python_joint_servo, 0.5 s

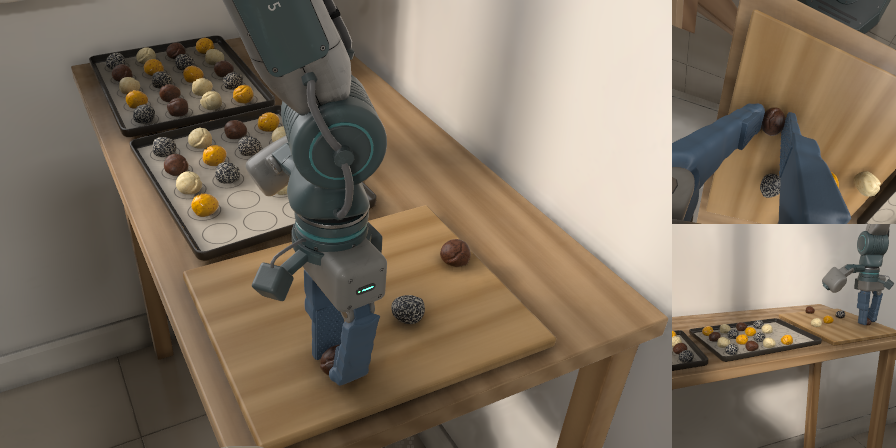R joints 13 58 100 0 22 -18, 559 -125 30, -1 0 -100, -8 100 0, 26. Torso joints 267. Camera 353 -584 555, 34 73 -59, 91 -42 0
arm.servo_j([0.233, 1.015, 1.745, 0.007, 0.386, -0.316])
arm.gripper.move(0.026)
torso.move(0.267)

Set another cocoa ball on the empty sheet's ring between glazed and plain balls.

arm.servo_j([0.132, 0.891, 1.812, 0.007, 0.443, -0.216])
arm.gripper.move(0.023)
